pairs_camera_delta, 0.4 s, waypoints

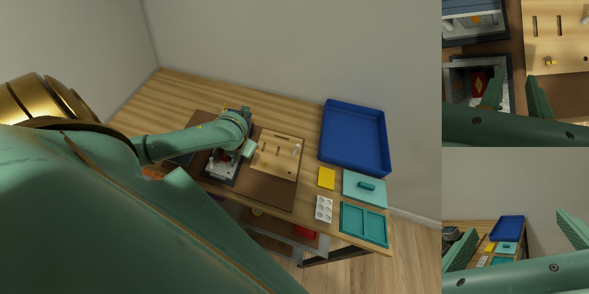R 560 257 57, 14 -77 63, 99 6 -15, 110. L 73 7 663, 27 21 94, 80 50 -34, 30. Base. Head 46 55. Camera 669, 0 -58 -82

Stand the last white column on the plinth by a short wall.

R: position x=+0 y=+0 z=+0 | L: position x=+160 y=-25 z=+24 rotation rx=+0.4 ry=+7.1 rz=+9.0 grip=+5 | base forward=+0 left=+0 turn_left=+0.0
